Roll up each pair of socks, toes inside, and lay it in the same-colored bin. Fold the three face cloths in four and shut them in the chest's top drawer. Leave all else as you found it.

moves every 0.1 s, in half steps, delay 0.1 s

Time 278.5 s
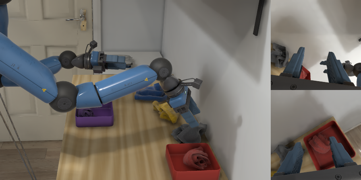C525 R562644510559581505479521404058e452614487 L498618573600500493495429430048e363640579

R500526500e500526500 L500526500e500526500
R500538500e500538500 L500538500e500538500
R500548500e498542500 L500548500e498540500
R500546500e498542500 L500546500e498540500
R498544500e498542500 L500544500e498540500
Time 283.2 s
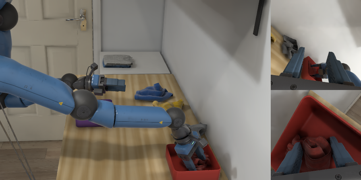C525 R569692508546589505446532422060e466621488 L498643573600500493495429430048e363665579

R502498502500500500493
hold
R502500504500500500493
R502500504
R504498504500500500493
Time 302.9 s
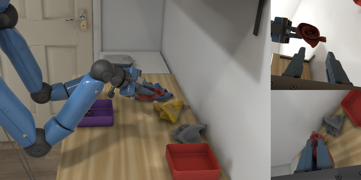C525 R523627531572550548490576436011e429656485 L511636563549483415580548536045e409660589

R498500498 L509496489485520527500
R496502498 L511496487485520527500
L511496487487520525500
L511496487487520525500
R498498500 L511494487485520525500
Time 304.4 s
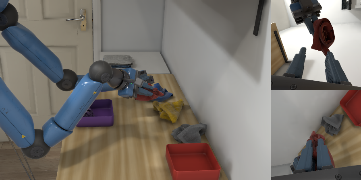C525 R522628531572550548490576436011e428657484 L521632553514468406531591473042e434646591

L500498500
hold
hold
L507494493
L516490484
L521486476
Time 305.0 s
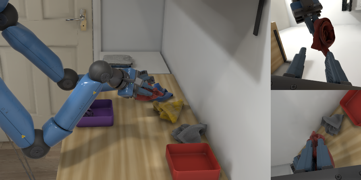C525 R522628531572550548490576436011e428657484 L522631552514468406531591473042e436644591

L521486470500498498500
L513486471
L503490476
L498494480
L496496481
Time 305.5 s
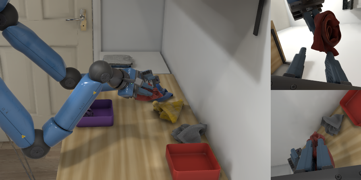C525 R522628531572550549490576436011e428657484 L526628546514468406532591474042e438643588

L496496483
L496496483
L494496485
L491496487
L493496489
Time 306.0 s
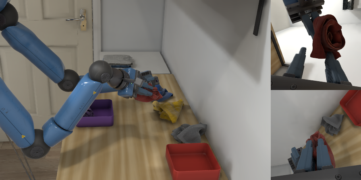C525 R522628531572550548490576436011e428657484 L524627541515468406532591474042e436645586

L495498491
hold
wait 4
L500498500500500500494
L500500498
L500502498
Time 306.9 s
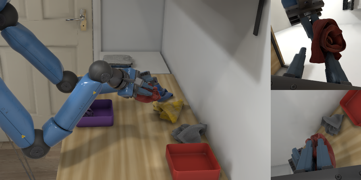C525 R522628530572550548490576436011e428657484 L523627539515468406532591474042e435646585

L500502498
L500502498500500500494
L500502498
L500502498500500500494
hold
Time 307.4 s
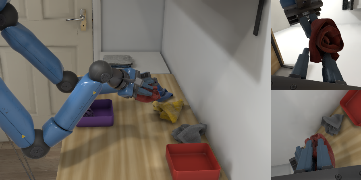C525 R522628531572550548490576436011e428657484 L524628539515468406532591474025e436646585

L500500500500502500494
L500498500
L500498500498500500494
hold
L498500500500500500496
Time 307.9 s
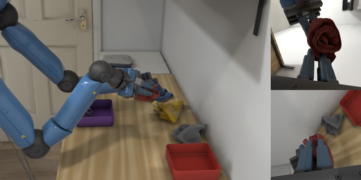C525 R522628531572550549490576436011e428657484 L524628539514468406532591474013e436645585

hold
L500498500500500500497
hold
hold
hold
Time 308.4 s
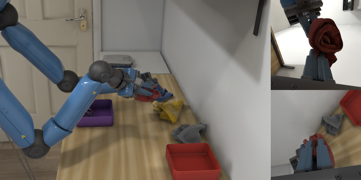C525 R522628531572550549490576436011e428657484 L524628539514468406532591473005e436645585

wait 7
R500500500502500500509
hold
hold
R500498500500500500509
hold
R498500502500500500509
hold
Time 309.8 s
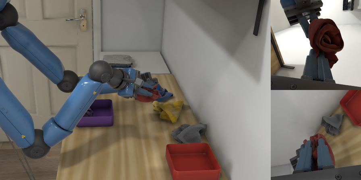C525 R522628530572550549489577437013e428657484 L524628539514468406532591473005e436645585

R500498500500500498509
hold
hold
hold
L502500500
L504500502
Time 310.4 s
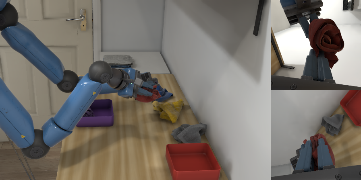C525 R522628531572550549490577437014e428657484 L524628539514468406532591473005e436645585

L506500503
L508502503
L508502505
L508500505
L508500505
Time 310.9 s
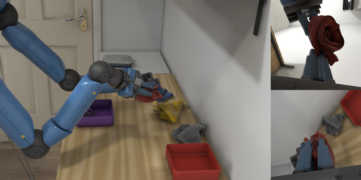C525 R522628531572550549490577437014e428657484 L526628540514468406532591473005e439643586

L506500503
L504502502
hold
hold
hold
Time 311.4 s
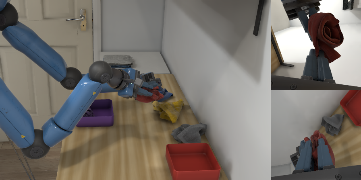C525 R522628531572550549490577437014e428657484 L527629541514468406532591473005e440642586

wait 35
L502498500
L504500502
L506500505
L508500505
L508502505
L508502505
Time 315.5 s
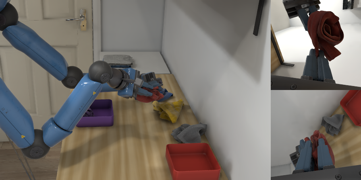C525 R522628531572550549490577437014e428657484 L529629542514468406532591473005e442640587

L508500503
L506500503
hold
hold
hold
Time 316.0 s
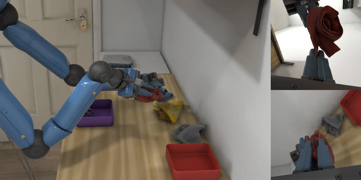C525 R522628531572550549490577437014e428657484 L530629542514468406532591473005e443639587

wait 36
L502500502
L504500504
L503500506
L505500509
L505502509
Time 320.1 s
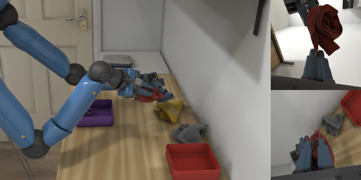C525 R522628531572550549490577437014e428657484 L531630544514468406531591473005e444637588

L505502507
L505502507
L503500506
hold
hold
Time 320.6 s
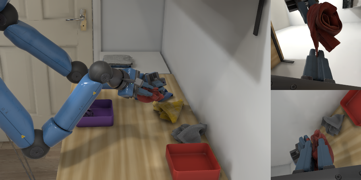C525 R522628531572550549490577437014e428657484 L532630545514468406532591473005e446635588

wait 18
R498498498500500502505
hold
hold
hold
R498498500500498498505
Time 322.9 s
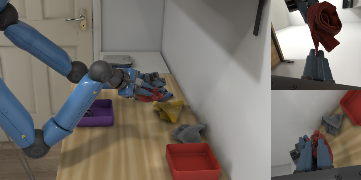C525 R522628531572550549489577437012e428657484 L532630545514468406532591473005e446635588

hold
R498498498500500500500
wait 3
L500500500500500500490
L496498496
L491496489500500500510
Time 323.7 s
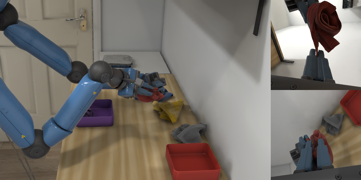C525 R522628531572550549490577437012e428657484 L532630545514468406532591473005e445636588

L489496487500500500509
L491498491500500500522
L494500503
R500500500 L498504518500500500516
L504512541
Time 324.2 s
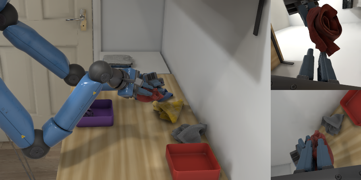C525 R522628530572550549490577437012e428657484 L530630544514468406531591474019e443638588

L506518559
L499520566
L493520562
L494512538
L497502512
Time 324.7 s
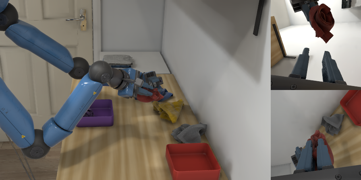C525 R522628531571550549490577437012e428657484 L530635560514468406532591474030e447633596

hold
hold
hold
R502500500504504502500 L498502504504498500500
R504502498509510507500 L495504506508496501500
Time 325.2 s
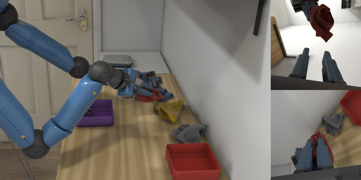C525 R522628530572550549489577437012e428657484 L530635560514468406531591474030e447633596

R507502495517516512500 L495506510512496503500
R509502493523520514500 L493508513514494503500
R511504493523520514500 L493508513516494504500
R511506493523520514500 L493510511518494504503
R513506493524522517500 L493508513518494504500
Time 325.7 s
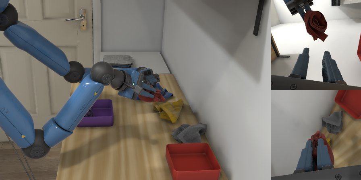C525 R524629529573550546471584455012e428657484 L528637563520481404530595488030e441639597

R513506493524522517500 L491510513516494504500
R511504493523522514505 L493510513516494502500
R511506493523522514500 L493508513516494502500
R511506495524520517500 L493508513516494504500
R513508495524520517500 L493510513516494504500
